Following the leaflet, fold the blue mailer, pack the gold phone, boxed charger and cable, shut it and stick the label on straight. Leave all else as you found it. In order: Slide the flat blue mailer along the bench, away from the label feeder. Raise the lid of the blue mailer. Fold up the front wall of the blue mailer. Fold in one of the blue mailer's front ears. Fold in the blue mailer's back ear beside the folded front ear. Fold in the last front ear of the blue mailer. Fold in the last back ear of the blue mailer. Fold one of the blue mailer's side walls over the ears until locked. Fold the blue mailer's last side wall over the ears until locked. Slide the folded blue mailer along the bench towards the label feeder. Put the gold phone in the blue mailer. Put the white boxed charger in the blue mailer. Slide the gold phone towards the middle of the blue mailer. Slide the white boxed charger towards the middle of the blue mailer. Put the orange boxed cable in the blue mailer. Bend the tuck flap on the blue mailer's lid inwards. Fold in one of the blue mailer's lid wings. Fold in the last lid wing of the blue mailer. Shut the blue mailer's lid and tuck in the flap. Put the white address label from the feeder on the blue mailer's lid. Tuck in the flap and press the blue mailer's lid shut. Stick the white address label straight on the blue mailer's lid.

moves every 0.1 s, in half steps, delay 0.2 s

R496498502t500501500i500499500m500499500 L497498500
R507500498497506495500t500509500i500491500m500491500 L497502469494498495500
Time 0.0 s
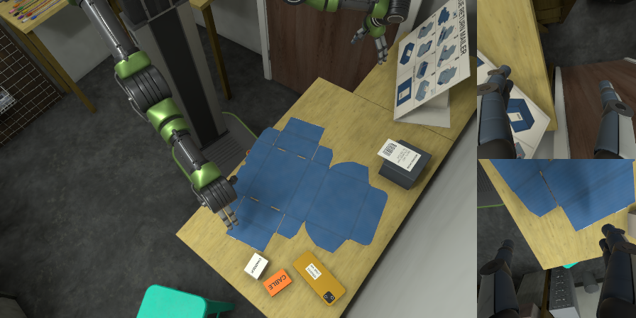C559 R453747355500600500559500419126t500425646i512574647m488574647e419661409 L599748512500600500441500581126t500575645i512426647m488426647e527670517

R523502493490514487500t500512500i500488500m500488500 L497510423484494485500
R539504490486524479500t500511499i500489499m500489499 L495516378473490479500
R547504486484528475500t500510499i500490499m500490499 L490518352469486475500
R550500486486532473500t500511500i500489500m500489500 L484512341465484477500
R550496486486532473500t500506501i500496501m500496501 L475508339463482478500
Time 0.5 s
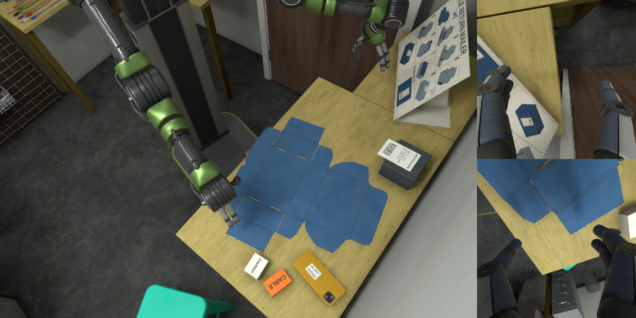C559 R459748353508599494550491414102t500440645i512559647m488559647e418663410 L599750497509599490439514578126t500575645i512426647m488426647e524672514

R551492487488534473500t500518501i500486501m500486501 L468502339461480482500
R550488489490534471500t500503500i500497500m500497500 L461498341460478486500
R547484489491534473500t500514499i500488500m500488500 L452494342459478490500
R546482491492534471500t500495499i500503499m500503499 L446488344458476495500
R543480491494536472500 L437484348457476499500
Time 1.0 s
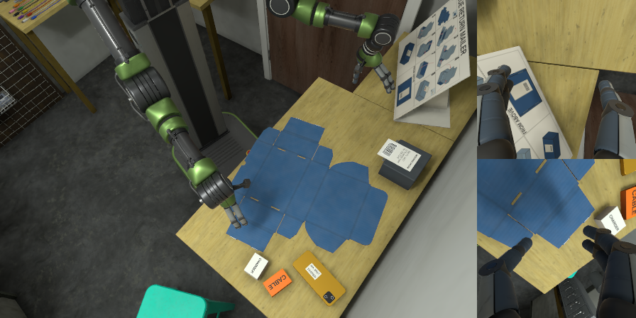C559 R469747350523596482527476407075t500454646i512547647m488547647e415667414 L594751465524592468432539562126t500575645i512426647m488426647e516676509

R542476492495536471500 L429478351458474502500
R541472494498536470500 L420476357458474508500
R539468496500534472500 L413470362458472510500
R538466497501534470500t500499500 L404468367459472516500
R537464499502534471500 L397464372460472522500
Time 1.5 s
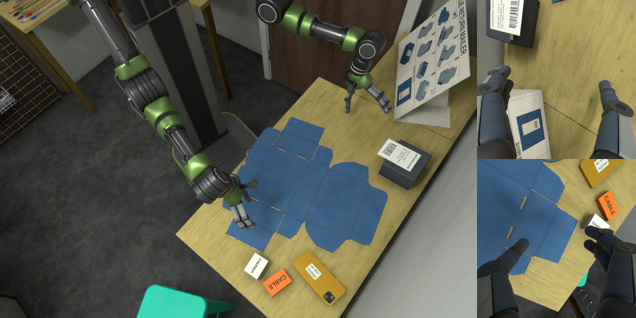C559 R478743348534590473499471404084t500449645i512550646m488550646e412672418 L581747435530581450423551537126t500575645i512426647m488426647e507680506

R536462500505534471500 L390462381460474527500
R533460501505534471500 L385458388462474531500
R532458502508532471500 L377456397464474535500
R529456505509532469500 L372452403468476541500
R526452506511532470500 L368452412471478543500
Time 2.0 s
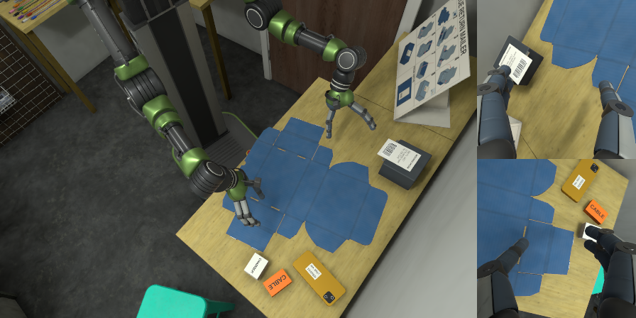C559 R486735348544583466472477407084t500449645i512550646m488550646e409675423 L560740411528571436410543509126t500575645i512426647m488426647e498683505

R524452509512530469500 L366450421473480547500
R524448509514530470500 L363452431476482550500
R521448512517528470500 L364450440479484552500
R517456511513524474500 L388460457483488543500
R509472507 L429472474
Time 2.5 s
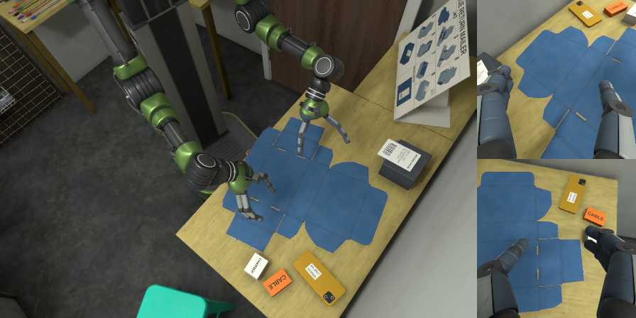C559 R491726349552577463449493414084t500449645i512550646m488550646e406679427 L534731395516566427401513490126t500575645i512426647m488426647e489686506

L466486491494498513500
L488494498
hold
R500498503
hold
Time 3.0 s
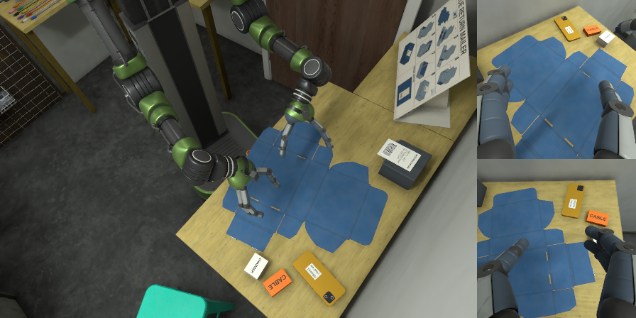C559 R493723349555574462444500417084t500449645i512550646m488550646e405680429 L525727392511565425401500486126t500575645i512426647m488426647e487686507

hold
hold
R498496503 L498496503
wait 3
B500499502
B503490511
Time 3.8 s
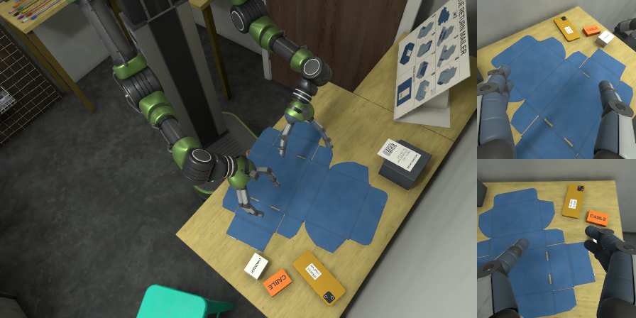C559 R493722350555574462444500417084t500449645i512550646m488550646e405680429 L525727392510565424401500486126t500575645i512426647m488426647e487686508

B508476527
R496500499 B514462544
B517453554
B517451556
R497500497 B515456550
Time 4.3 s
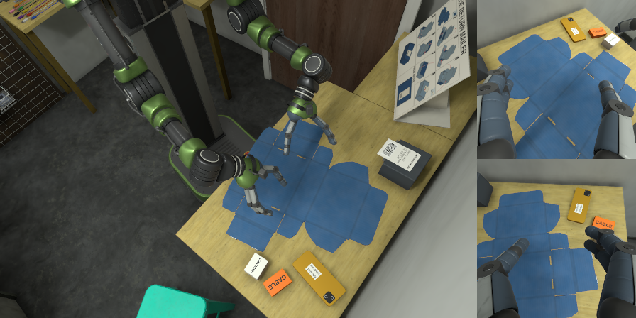C559 R502722349559574467452499412084t500449645i512550646m488550646e406680416 L530727394517564426403500477126t500575645i512426647m488426647e479686503

B512467538
B506483521
hold
hold
hold
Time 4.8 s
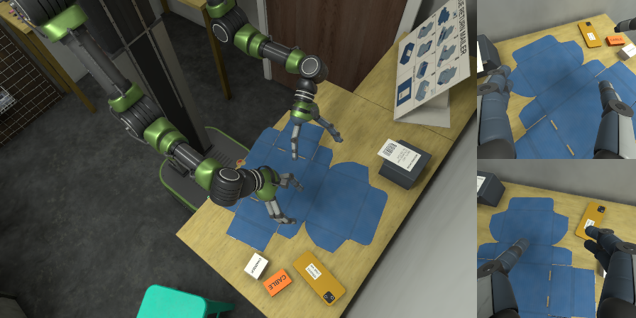C559 R513723345563574476464500407084t500449645i512550646m488550646e409680403 L534727393528565429407501464126t500575645i512426647m488426647e471686498

hold
hold
hold
hold
hold
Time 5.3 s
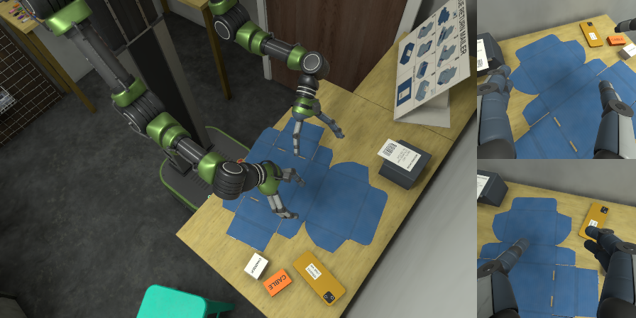C559 R513722347562574476464499407084t500449645i512550646m488550646e409680404 L535727396527565429407500464126t500575645i512426647m488426647e471686499

hold
hold
hold
hold
hold
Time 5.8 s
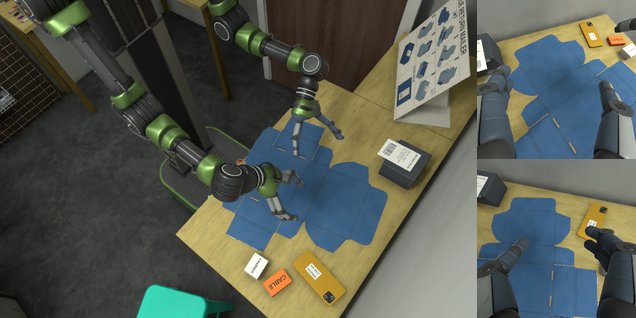C559 R513722347563574476464500407084t500449645i512550646m488550646e409680404 L535727395527565429407500464126t500575645i512426647m488426647e471686499

E497504
E491512
E488517
hold
hold
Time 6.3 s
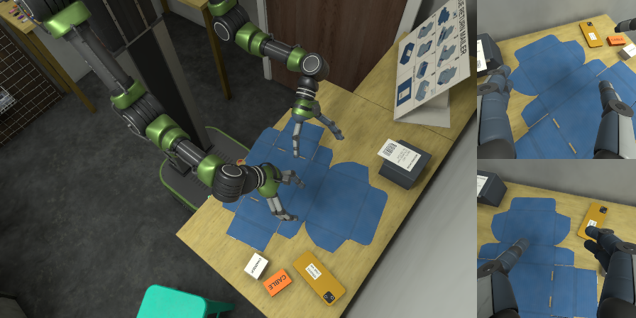C559 R513722346563574476464500407084t500449645i512550646m488550646e409680404 L535727395528565429407500464126t500575645i512426647m488426647e471686499

hold
hold
hold
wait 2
R526518488t500505500i500495500m500495500
R551536477
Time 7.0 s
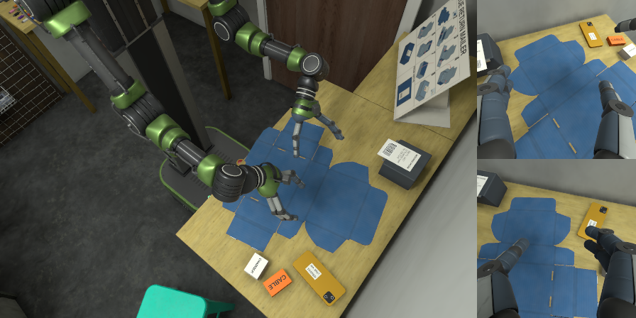C559 R513722346563574476464500407084t500449645i512550646m488550646e409680403 L535727395527565429407500464126t500575645i512426647m488426647e471686499

R553536476t500505500i500494500m500494500
Rt500505500i500495500m500495500
Rt500505500i500495500m500495500
Rt500505500i500495500m500495500
Rt500505500i500495500m500495500
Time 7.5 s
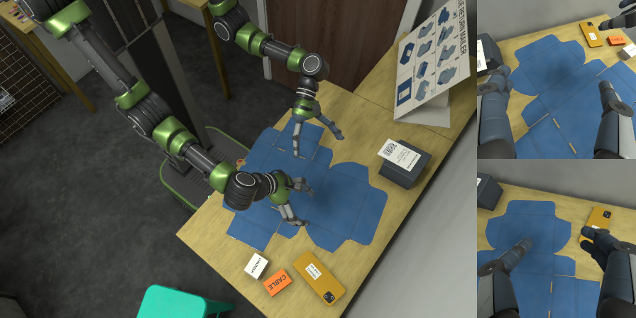C559 R521728343562574476464500407069t500456645i512542646m488542646e416675398 L535727395527565429407500464126t500575645i512426647m488426647e471686498

Rt500505500i500495500m500495500
Rt500505500i500495500m500495500
Rt500505500i500495500m500495500
R501506502t500505500i500495500m500495500e505504496 L498506501e503506497
R498518501t500505500i500495500m500495500e503516497 L498518501e503518497
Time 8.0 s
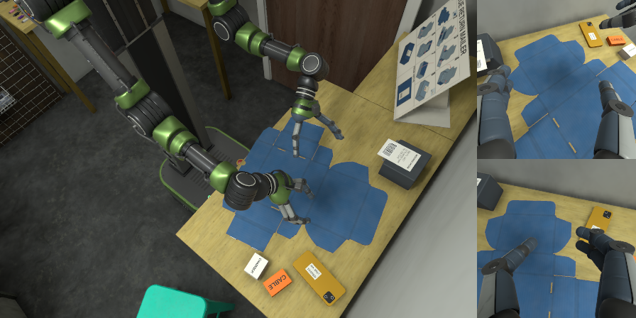C559 R521728343563574476464500407055t500463646i512535646m488535646e416675398 L535727395527565429407500464126t500575645i512426647m488426647e471686499

R497534503t500505500i500495500m500495500e503532497 L497534503e503534497
R497552503t500505500i500495500m500495500e505544496 L498552501e503546497
R498564501t500505500i500495500m500495500e505550496 L498564501e503554497
R498566501t500505500i500495500m500495500e505554496 L498566501e505556496
R498562501t500505500i500495500m500495500e505554496 L498562501e503556497
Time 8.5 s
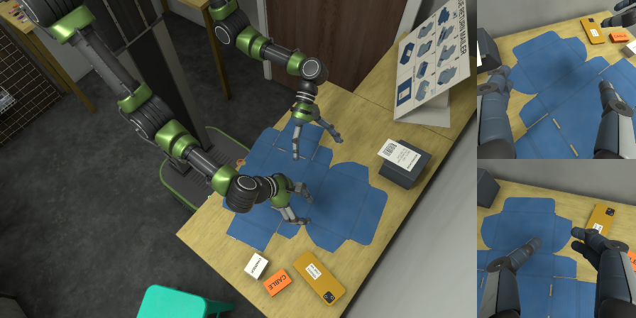C559 R521735343563574476464500407040t500471646i512528646m488528646e416681398 L534734395528565429407500464126t500575645i512426647m488426647e471693499

R498556501t500505500i500495500m500495500e503554497 L498556501e503556497
R497552503t500505500i500495500m500495500e503554497 L498554501e503556497
R497554503t500505500i500495500m500495500e503554497 L498554501e503556497
R498554501t500505500i500495500m500495500e503554497 L498554501e503556497
R498554501t500505500i500495500m500495500e505554496 L498554501e503556497
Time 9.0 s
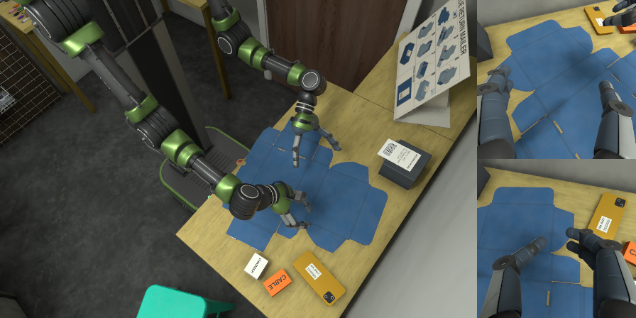C559 R521747343563574476464500407025t500479646i512521646m488521646e416692398 L534746395528565429407500464126t500575645i512426647m488426647e471704498

R498554501t500505500i500495500m500495500e505554496 L498554501e503556497
R498548501t500505500i500495500m500495500e503554497 L498548501e503556497
R498534501t500505500i500495500m500495500e502548499 L498536501e503550497
Rt500505500i500495500m500495500
Rt500505500i500495500m500495500
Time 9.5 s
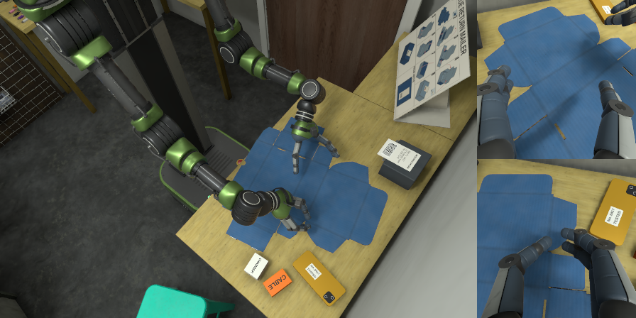C559 R521757343563574476464500407010t500486646i512514647m488514647e416703398 L535757395527565429407500464126t500575645i512426647m488426647e471715498

Rt500505500i500495500m500495500
Rt500505500i500495500m500495500
Rt500504500i500495500m500495500
Rt500503499i500498499m500498499
Rt500508497i500494498m500494498
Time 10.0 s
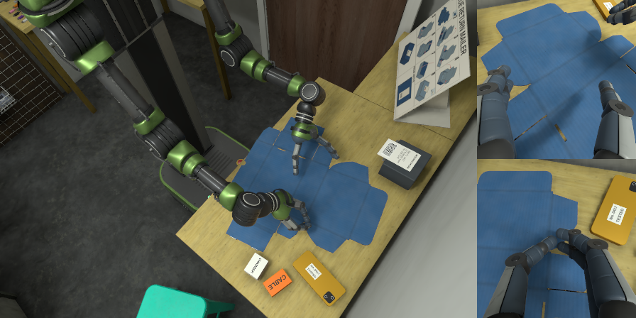C559 R521758343563574476464500407000t500494646i512506647m488506647e416705398 L534758395527565429407500464126t500575645i512426647m488426647e471717499

R500510503t500512494i500491496m500491496 L500508503
R498536504501502502500 L504536505
R497556505t500503499i500498499m500498499 L507556505
R497560505t500501500i500499500m500499500 L505562503
R497548503t500501500 L503550503
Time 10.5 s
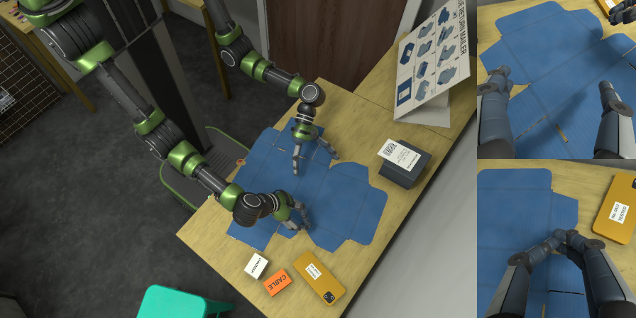C559 R521762343562575476464500407000t500497644i512504646m488504646e417705398 L535762395527565429407500464126t500575645i512426647m488426647e472717498

R497528503 L500530503
Rt500501499
hold
Rt500502499
L498504501500500503500
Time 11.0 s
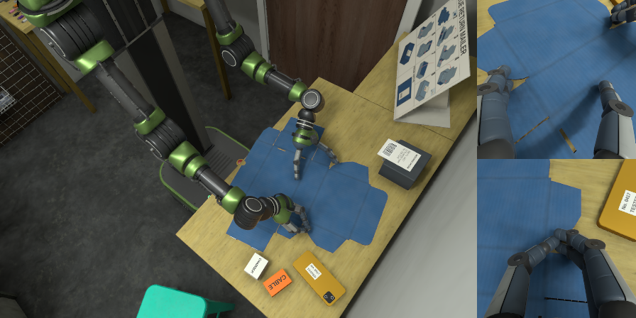C559 R521767343562574475463500407000t500496645i512505646m488504646e418704397 L536767395528564429407501464126t500575645i512426647m488426646e473716497

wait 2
R491506508 L492500507
R482502513 L485496510500502503500
R467502526503504500500 L476496521500504503500
R452502536503508500500 L469496529498508501500m500502501
R439502549500510500500 L463496540498510501500
R429504558500514500500 L458498546498514501500
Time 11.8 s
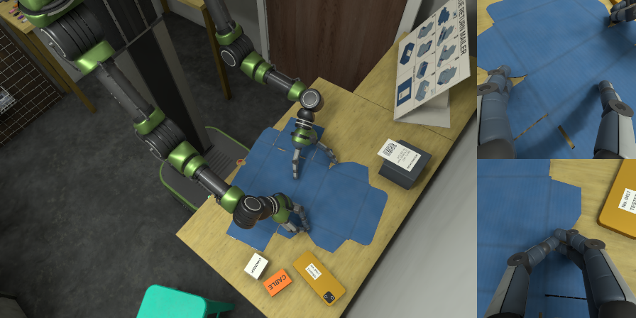C559 R519767345562574475463500407000t500496645i512504646m488504646e414708401 L534767397527565428406501466126t500575645i512426647m488425646e470717500

R418504567500516500500 L451498553500516500500
R411504574501518502500 L446500557500518500500
R409504575501518502500 L446500557500518500500
R414504571501516502500 L449500554500516500500
R424504565503516500500 L454500548500514500500
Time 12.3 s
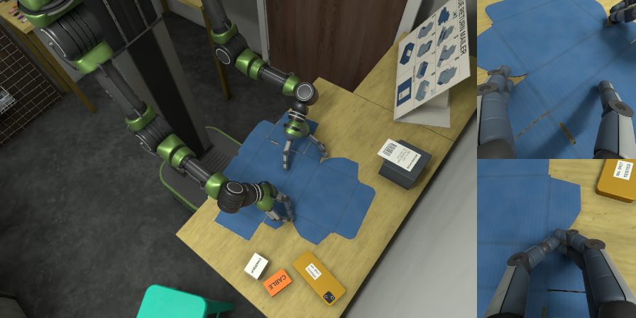C559 R505767356560574469454500411000t500496645i512504646m488504646e397718416 L525767406519564426403500475126t500575645i512426647m488426647e463720506

R435502556503514500500 L456496541500514500500
R460488537 L449482523497512500500
R483472517 L434470506493512498500
R498456504500502500500 L404468495488512495500
R502446499 L376476493484512493500
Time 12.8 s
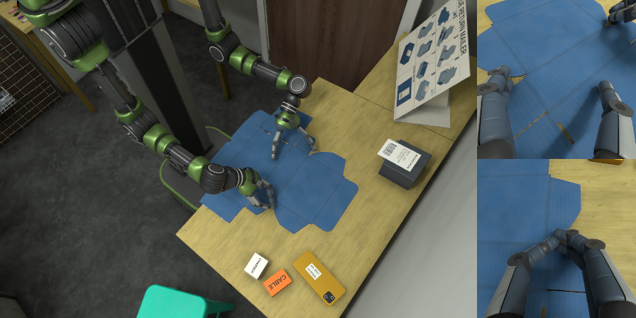C559 R492766366556575464446501416000t500496645i512504646m488505646e386721427 L515766414512564424401500484126t500575645i512426647m488426647e457721512

R500442500 L356484495479514491500m500499500
R498438501 L347488497479514491500
R498438501 L344490497479514491500
R498444501 L347494500478514493500
R500460500 L356510523468512493500m500501500
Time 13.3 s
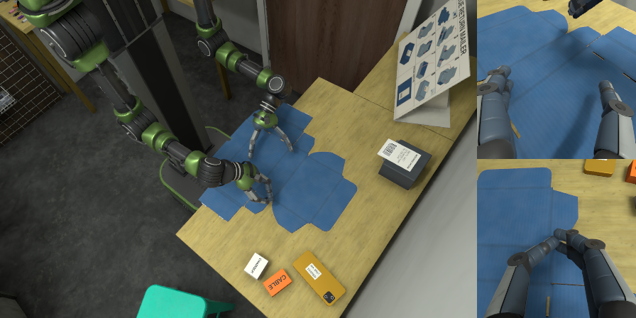C559 R493756366556574464445501416000t500496645i512504646m488504646e386721427 L490762412509554417400504492126t500575645i512426647m488425647e444721525

R500476500 L374524547461510494500
L413524549468506496500
L451516535
hold
R498500501
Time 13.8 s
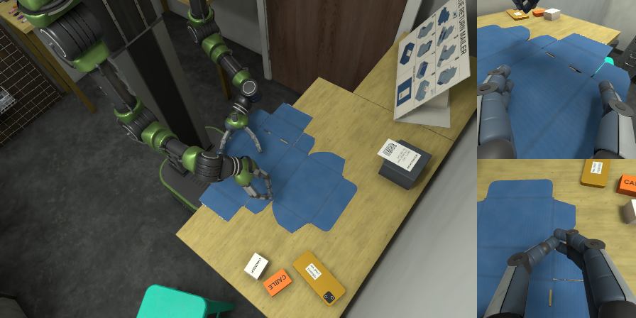C559 R493750366556574464446500416000t500496645i512504646m488504646e387721426 L466764417505536407400508498126t500575645i512426647m488426647e436718540

L498500501
hold
hold
hold
hold
